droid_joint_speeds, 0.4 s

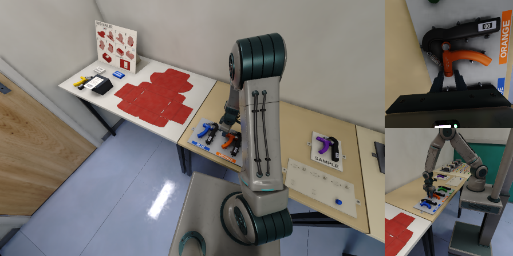R joints -30 39 -16 122 26 22 99, 465 113 850, 1 -2 -100, -96 28 -1, 27. Torso joints 564. Base. Camera -9 171 1562, 53 16 -84, 29 -96 0

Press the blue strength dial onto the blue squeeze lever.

[-0.04, -0.08, -0.05, 0.02, -0.03, 0.06, 0.02, 0.76, 0.000, 0.000, 0.000, 0.000]
